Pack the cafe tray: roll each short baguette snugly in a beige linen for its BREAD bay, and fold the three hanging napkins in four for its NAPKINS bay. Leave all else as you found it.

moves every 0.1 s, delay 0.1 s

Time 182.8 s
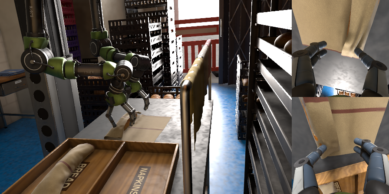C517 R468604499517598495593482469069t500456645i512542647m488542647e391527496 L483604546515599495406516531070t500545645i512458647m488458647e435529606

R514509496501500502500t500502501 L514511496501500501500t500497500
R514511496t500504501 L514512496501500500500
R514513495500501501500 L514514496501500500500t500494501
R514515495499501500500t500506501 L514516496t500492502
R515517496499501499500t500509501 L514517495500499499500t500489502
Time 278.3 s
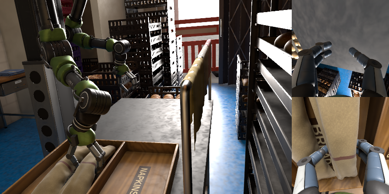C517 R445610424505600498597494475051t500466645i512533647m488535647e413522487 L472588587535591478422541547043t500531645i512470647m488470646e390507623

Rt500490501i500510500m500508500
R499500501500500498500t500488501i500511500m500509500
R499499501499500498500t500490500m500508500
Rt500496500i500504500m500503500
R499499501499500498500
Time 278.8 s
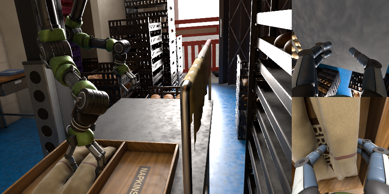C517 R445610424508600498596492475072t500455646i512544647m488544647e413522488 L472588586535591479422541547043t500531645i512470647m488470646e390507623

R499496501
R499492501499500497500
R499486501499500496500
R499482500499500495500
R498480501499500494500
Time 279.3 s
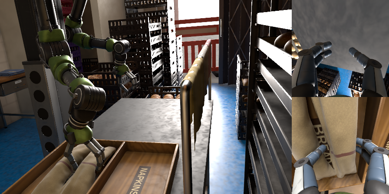C517 R445607425512599497596488475073t500455646i512544647m488544647e411523491 L472588586535591479422541547043t500531645i512470647m488470646e390507623

R499479501498500493500
R500480501498500493500
R501481502498500493500
R501482502498500492500
R502483503498500492500
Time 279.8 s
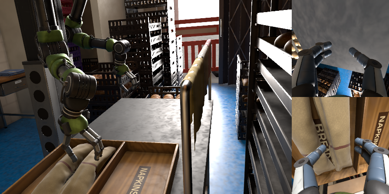C517 R445599425521598495595479475073t500455646i512544647m488544647e407523496 L472588587535591479422541547043t500531645i512470647m488470646e390507623

R503483503497500492500
R503485503498500493500
R503488503498500494500
R502492502499500495500
hold
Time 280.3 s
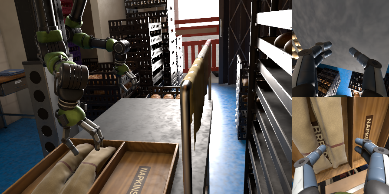C517 R446592426532594492591467476073t500455646i512544647m488544647e404523501 L472588587535591478422541547043t500531645i512470647m488470646e390507623

hold
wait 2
R501499501499499500500t500508500i500492500m500492500 L501500500501501500500t500498500i500502500m500501500
R501499502498497500500t500512500i500488500m500488500 L502501500502503499500t500494499i500505499m500504500
R503498503497495501500t500512500i500488500m500488500 L503501501503505499500t500498500i500502500m500501500
R504497503496492501500t500504500i500498500m500498500 L505501501505507498500t500494498i500505499m500505499
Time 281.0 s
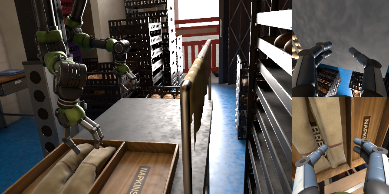C517 R447591426534594491591465478061t500461646i512538647m488538647e404523503 L472588586535591479422541548040t500529645i512472646m488471646e390507623

R505496503494490501500t500508498i500494499m500493499 L507501501506510498500t500502500i500499500m500499500
R507494503493487501500t500504500i500496500m500496500 L509501499508512498500t500502501
R509492504491485501500t500504500i500495500m500495500 L512501498509514497500m500498501
R511490504490483501500t500507499i500495499m500495499 L514500497510516496500
R513488504489481501500t500517495i500487497m500487497 L516498495512518495500
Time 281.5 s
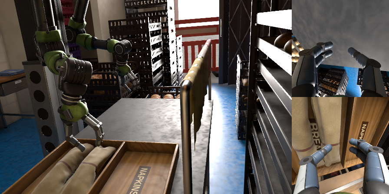C517 R449589427534593488594465495043t500470645i512530647m488530646e401522506 L475588586534592482432537563039t500529645i512473646m488472646e395509626

R515485503489479500500t500499500i500499500m500499500 L518497492512520494500
R517482503488477501500m500503501 L519495488513521493500
R519480503488476501500 L521494485513522493500
R521479503488476501500t500496501 L521492481513523493500
R521478504488476501500 L521490477513523492500
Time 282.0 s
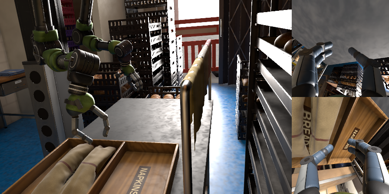C517 R456583429537591484590469530038t500472645i512527646m488527646e396521509 L483587583538592489457529585040t500529646i512473646m488472647e407513630

R522477504488476501500 L520488472512523492500
R522477506489476502500 L519486468512523492500
R522477508489475503500 L518484462511524493500
R522478509490475503500 L517483456510524494500
R521479511491475504500 L517481449509525496500
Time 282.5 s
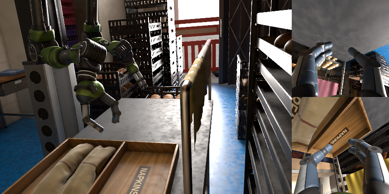C517 R466573431541590483574479564040t500471645i512527646m488528646e392521510 L492582571544589491491514599040t500529646i512473646m488472647e420517628

R520481513492475505500 L516479443507525499500
R518484516493475506500 L516477440506524503500
R515488518494475508500 L516476441504524506500
R513492520496476509500 L515476446504525508500
R512495522497476511500 L514476453504525508500
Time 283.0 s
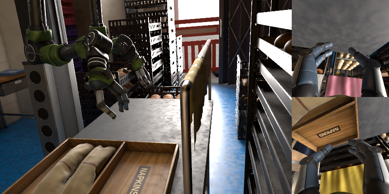C517 R474566437539591487546493589040t500471645i512527646m488528646e389520508 L500573547540591485527504596040t500529646i512473646m488472647e432522614

R514493521498476511500 L514475459505526507500
R518490520498475510500 L514474464505526506500
R523485518498475509500 L515473468506526505500
R527482517498474508500 L516472471506526504500
R531478516497474507500 L518470474507526503500
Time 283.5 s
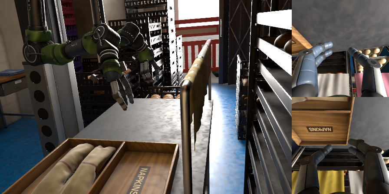C517 R481563446527596495512502599040t500471645i512527646m488528646e391521504 L506563529523595480561502579040t500529646i512473646m488472647e440523600

R534474515497474507500 L520468476507526501500
R537470515496474506500 L523466478508526500500
R540466514496474505500 L525464481508526499500
R542461514495474503500 L529460482509526497500
R544457513495474502500 L532457483509525496500
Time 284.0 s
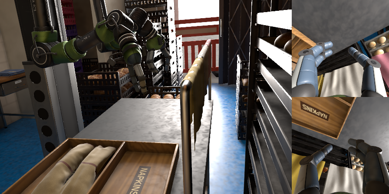C517 R495552452518598498473507596040t500471645i512527646m488528646e402523498 L515549519513598485586497551040t500529646i512473646m488472647e448521587

R544452512494474501500 L536453484509524494500
R544449510493475500500 L539450484508523493500
R542447507493478499500 L540448485507520492500
R540447505493480498500 L540449486506517493500
R539452502494483498500 L540456484505515495500
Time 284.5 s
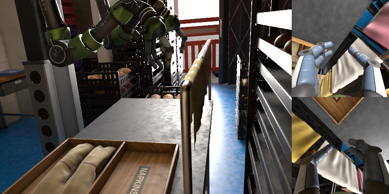C517 R514532457517598496440514579040t500471645i512527646m488528646e421522493 L531530512516598493598485517040t500529646i512473646m488472647e459516575

R539459499495484499500 L540465483505515498500
R539473496498486503500 L537479481505515502500
R540487496500487507500 L534492482505514505500
R537498497501488510500 L529501483504512508500
R533504498502490510500 L524505486503510509500
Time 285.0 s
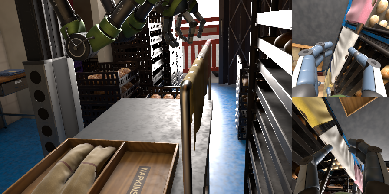C517 R532517456517598494423517562040t500471645i512527646m488528646e441516488 L548517504516599497599484493040t500529646i512473646m488472647e472508563

R527505499502492509500 L519505489502508508500
R521504500503494507500 L515504492501507507500
R515502501502496505500 L510503494500505505500
R510501501502497503500 L507501497500504504500
R506500501 L504500499
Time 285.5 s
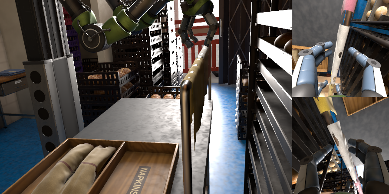C517 R543519456504600498415504552040t500471645i512527646m488528646e454509484 L557519499503600500598497481040t500529646i512473646m488472647e482500559

hold
hold
hold
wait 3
R498499502 L498499502
hold
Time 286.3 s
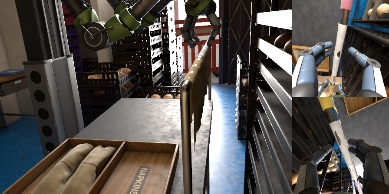C517 R545519456503600500414502551040t500471645i512527646m488528646e456508484 L558519499502600499598498479040t500529646i512473646m488472647e483499558

hold
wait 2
R499501502t500502500i500499500m500499500 L499501501t500498499m500502499
R499503501t500508498i500494499m500494499 L499503501t500493498i500504500m500505499
R500506501500500501500t500502500i500498500m500498500 L499507501t500497499i500501500m500502499
R500508501t500508498i500493499m500493499 L499509501t500493498i500505499m500505499
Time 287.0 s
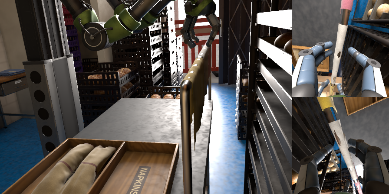C517 R545520456503600500414502551038t500472645i512527646m488528646e456509484 L558519499502600500598498479038t500528645i512473646m488473646e483499558

R500509501t500498501i500501501m500501501 L499510501t500502501i500500501m500500501
R500510501 L499510501500500501500m500499501
R500510501 L499510501
R499511501500500501500i500502500 L499511501
R499511501 L499511501
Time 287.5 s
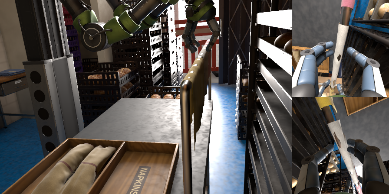C517 R545524456501600500414501551033t500474645i512524647m488525647e455509484 L558524499501600500598499479034t500526645i512474647m488475647e482500559

R500510501 L499510502
R500508501 L499508502
R500506501 L499506502500500501500
R499503501
L499501501
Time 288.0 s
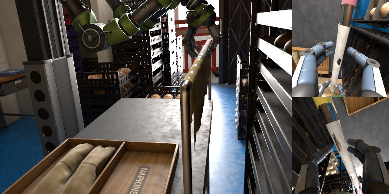C517 R545528456500600500414501551035t500474645i512526647m488525647e454510484 L558528499500600500598500479035t500526645i512474647m488475647e482501560

hold
hold
Rt500505500i500495500m500494500 Lt500495500i500506499m500505500
hold
Ri500495500m500494500 Lt500495500i500506500m500505500
Rt500505500i500495500m500494500 Lt500495500i500505500m500505500
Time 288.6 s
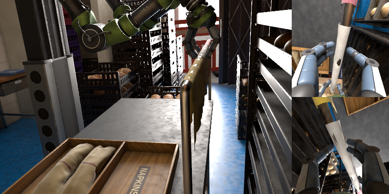C517 R545529456501600500414501551028t500477645i512523647m488522647e454510484 L558529499500600500598500479028t500523645i512478646m488478647e482501560

Ri500495500m500494500 Lt500495500i500504500m500505500
Rt500505500i500495500m500494499 Lt500495500i500505500m500505500
Rt500505500i500495500m500492499 Lt500495500i500505500m500505500
Rt500506500i500495500m500497499 Lt500494500i500505500m500506500
Rt500501500i500495500 Lt500499500i500506500m500506500
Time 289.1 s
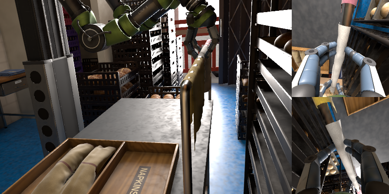C517 R545529456501600500414501551020t500481646i512516647m488520648e454510484 L558529499500600500598500479018t500519646i512483647m488483647e482501560

Rt500501499i500494500 Lt500499499i500507499m500507499
Ri500493500 Li500502499m500508499
Ri500493499 Lm500508499
Rt500503499i500497499m500497499 Lt500496499i500504499m500504499
Rt500507498i500494497m500495498 Lt500493498i500506498m500506497
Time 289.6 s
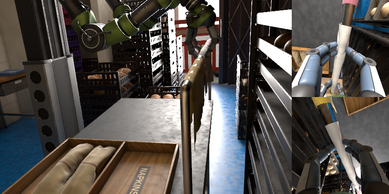C517 R545528456501600500414501551019t500479646i512513648m488519647e454510484 L557528499500600500598500479018t500520646i512485647m488486648e482501560

Rt500508498i500493497m500493498 Lt500492497i500507498m500507496
hold
hold
hold
hold
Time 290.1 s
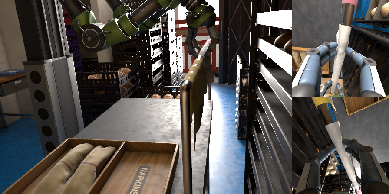C517 R545528456501600500414501551018t500481646i512513648m488519647e454510484 L558529499500600500598500479017t500519646i512485647m488486647e482501560

hold
hold
hold
hold
hold
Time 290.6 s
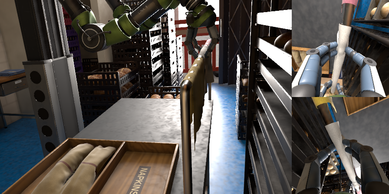C517 R545528456501600500414501551018t500481646i512513648m488519647e454510484 L558529499500600500598500479017t500519646i512485647m488486647e482501560

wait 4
R500499501 L500499501
R500497501 L500497501
R500496501 L500496501
R500495501t500507497m500494498 L500495501
R499495501 L500495501
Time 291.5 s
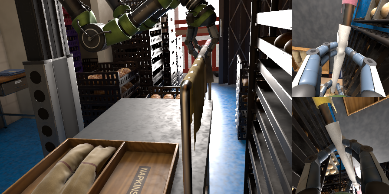C517 R545528456501600500414501551018t500481646i512513648m488518647e454510484 L558528499499600500598500479016t500519646i512486647m488486647e482501560

R499495501 L499494501
R499495501 L499495501
R499496501 L499495501
R499497501
R500498501 L500498501
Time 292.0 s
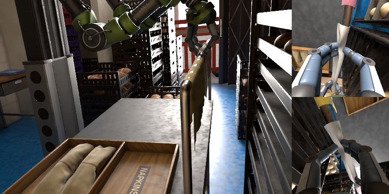C517 R545526456501600500414501551008t500486644i512509646m488514646e455509484 L558526499500600500598500479007t500514644i512490646m488489646e482500559

R500498501t500501500 L500498501
R500498501 L500497501
R499497501
Rm500498500 L499498501m500502500
Rt500501500
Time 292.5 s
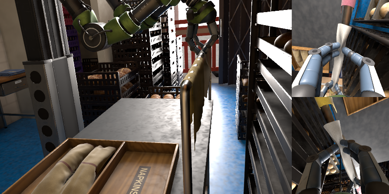C517 R545525456501600500414501551005t500488643i512507646m488513645e455509484 L558525499500600500598500479004t500512643i512491645m488492645e482500559

Lt500499500i500501500
Ri500499500 Lm500501500
hold
Ri500498500m500499500 Lt500499500i500501500m500501500
hold
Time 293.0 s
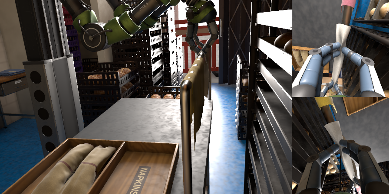C517 R545525456501600500414501551003t500489643i512506645m488511645e455509484 L558525499500600500598500479002t500512643i512492645m488493645e482500559

Lm500501500
Rt500501501 Lt500499500i500501500
Lm500501500
Rt500502500m500499500
Ri500498500m500498500 Lt500499500i500501500m500501500
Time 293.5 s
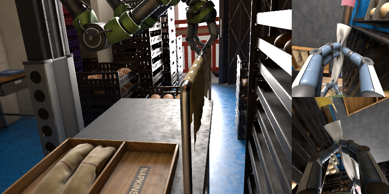C517 R545525456501600500414501551001t500489644i512505645m488511645e455509484 L558525499500600500598500479000t500511643i512493645m488494645e482500559

hold
Rt500502500
Lt500499500i500501500m500501500
Ri500498499
Rt500502499m500498499 Lm500502500
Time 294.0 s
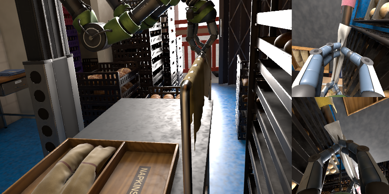C517 R545525456501600500414501551000t500491644i512504646m488509645e455509484 L558525499500600500598500479000t500510644i512494646m488494645e482500559

Ri500497499 Lt500498500i500502500
Li500502499
L499499502m500502499
Lt500498499i500502499
Rm500499500 Lm500503499
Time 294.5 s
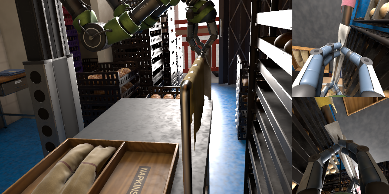C517 R545525456501600500414501551000t500491644i512504646m488508645e455509484 L558525499500600500598500479000t500510644i512494645m488495646e482500559

hold
hold
hold
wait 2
R499498501 L499498501
Rt500505498i500495498m500496499 Lt500494498i500505498m500505498
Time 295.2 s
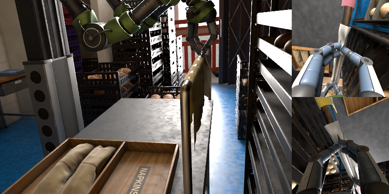C517 R545525456501600500414501551000t500491644i512504646m488509645e455509484 L558525499500600500598500479000t500510644i512494645m488495646e482500559

R499497501t500509496i500492496m500493497 L499497501t500491496i500508497m500508496
R499497501 L499497501t500490496
R499496501t500509496 L499496501
R498496501 L499496502
R498495501 L499495502
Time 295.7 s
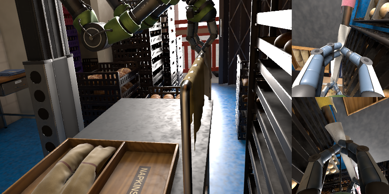C517 R545524456501600500414501551000t500492643i512503645m488507645e455509484 L558524499500600500598500479000t500509644i512495645m488496645e483500559

R498494501 L498494502
R498492501 L498493502
R498491502 L498491502
R498490502 L498490502
R498490501 L498490502
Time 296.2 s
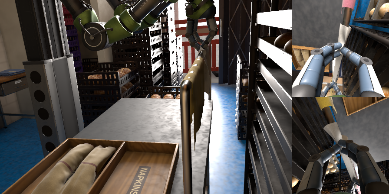C517 R545522456501600500414501551000t500492643i512503645m488507645e456509484 L557522499500600500598500479000t500509644i512495645m488496645e483499559

R498492501 L498493502
hold
hold
hold
hold
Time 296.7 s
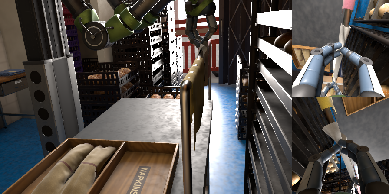C517 R545520456501600500414501551000t500492643i512503645m488507645e457508484 L557520499500600500598500479000t500509644i512495645m488496645e483499558

hold
hold
hold
hold
hold
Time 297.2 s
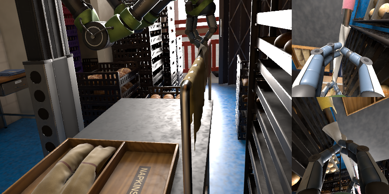C517 R545520456501600500414501551000t500492643i512503645m488507645e457508484 L557520499500600500598500479000t500509644i512495645m488496645e483499558

hold
hold
hold
R498497501 L499497502
R497494502 L498494502500500499500
R496490502500500499500 L496490503
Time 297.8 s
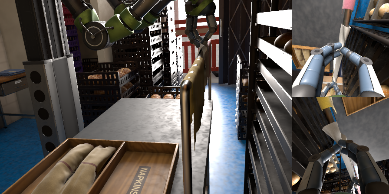C517 R545520456501600500414501551000t500492643i512503645m488507645e457508484 L557520499500600500598500479000t500509644i512495645m488496645e483499558

R494487503 L494487504499500498500
R492483504499500498500 L492483505
R489481505 L491480505499500498500
R487478506499500498500 L488478507500500498500
R485478507499500498500 L486477508499500497500
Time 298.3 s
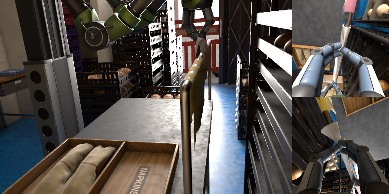C517 R542513457503600499414503551000t500492643i512503645m488507645e456508484 L555513500502600499598498479000t500509644i512495645m488496646e482500558

R482478509499500497500 L482478510
R478479511499500497500 L479479511499500497500
R474480513499499497500 L475481513499500497500
R471482514499499497500 L472482515499500497500
R469485515499499497500 L470485516499499497500
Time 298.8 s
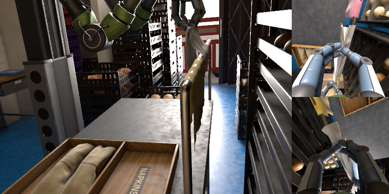C517 R534505461507600498414507550000t500492643i512503645m488507645e454510485 L547504504507600497597493479000t500509644i512495645m488496646e479502559

R469488516499499497500 L469489516500499497500
R469496516499498498500 L469496517
R469503517 L470504517500500499500
R470512517500498500500 L471512518
R471518517500498501500 L472518517
